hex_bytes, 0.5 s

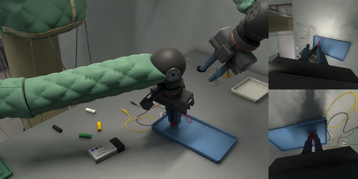R 117 515 671, 17 96 21, -77 0 64, 10. L 204 369 688, -40 84 37, 52 54 -66, 26. Camera 552, 0 52 85, 100 0 0

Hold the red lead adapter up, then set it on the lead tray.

81E8008808008007FFFFF802800800800800800C32
